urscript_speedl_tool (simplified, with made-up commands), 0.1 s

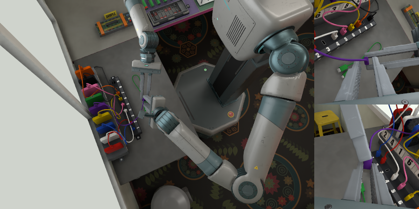R -59 1084 368, -9 56 -82, -99 1 11, 16. L -52 1062 341, -36 74 57, 10 -58 81, 25. Base. Camera 1226, 0 96 29, 100 0 0

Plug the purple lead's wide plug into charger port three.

right: speedl(in_tool([0.000, 0.000, 0.000, 0.00, 0.00, 0.00]), a=5)
right: rq_move(255)
left: speedl(in_tool([0.000, 0.000, 0.000, 0.00, 0.00, 0.00]), a=5)
left: rq_move(206)
set_base([0.000, 0.000, 0.00])
